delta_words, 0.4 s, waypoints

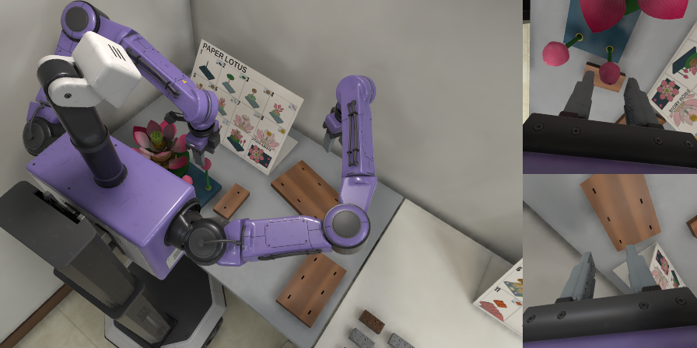R 270 828 621, 0 100 0, -91 0 -41, 42. L -102 873 594, 0 100 0, 46 0 89, 42. Base. Camera 1085, 6 85 52, 100 -7 0

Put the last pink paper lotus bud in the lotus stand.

R left 1 L right 7 up 71 away 22 cw 34 B500500501
